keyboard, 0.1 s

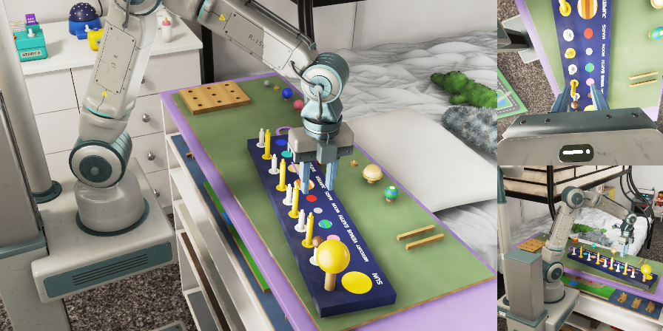R 127 601 832, 0 100 0, 97 0 23, 39. Base. Camera 754, -1 56 83, 100 1 0

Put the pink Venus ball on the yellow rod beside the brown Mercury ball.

> d1 r1 w22
